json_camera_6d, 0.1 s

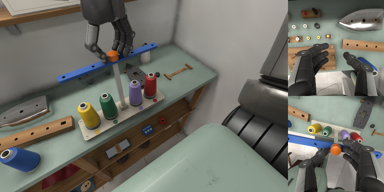R -85 -117 348, -1 62 78, 64 -59 49, 38, tips 0 -28 145, 23 26 146, 0 27 147, -23 26 146. L -541 129 317, -12 39 91, 91 -32 26, 39, tips 0 29 145, 23 -28 146, 0 -28 146, -23 -28 147. Base. Camera 481, 0 -63 -78
{"right": {"position": [-0.085, -0.117, 0.348], "rotation": [-0.767, -0.508, 0.391, 0.641, -0.594, 0.486], "gripper": 0.038, "thumb": [0.000, -0.028, 0.145], "index": [0.023, 0.026, 0.146], "middle": [0.000, 0.027, 0.147], "ring": [-0.023, 0.026, 0.146]}, "left": {"position": [-0.541, 0.129, 0.317], "rotation": [-0.396, -0.863, 0.314, 0.910, -0.322, 0.261], "gripper": 0.039, "thumb": [0.000, 0.029, 0.145], "index": [0.023, -0.028, 0.146], "middle": [0.000, -0.028, 0.146], "ring": [-0.023, -0.028, 0.147]}, "base": [0.000, 0.000, 0.000]}

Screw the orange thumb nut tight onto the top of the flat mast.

{"right": {"position": [-0.085, -0.117, 0.349], "rotation": [-0.982, -0.157, 0.106, 0.188, -0.767, 0.614], "gripper": 0.030, "thumb": [0.000, -0.023, 0.145], "index": [0.023, 0.022, 0.146], "middle": [0.000, 0.022, 0.147], "ring": [-0.023, 0.021, 0.146]}, "left": {"position": [-0.541, 0.129, 0.317], "rotation": [-0.396, -0.863, 0.314, 0.910, -0.322, 0.262], "gripper": 0.040, "thumb": [0.000, 0.029, 0.145], "index": [0.023, -0.028, 0.146], "middle": [0.000, -0.028, 0.146], "ring": [-0.023, -0.027, 0.147]}, "base": [0.000, 0.000, 0.000]}
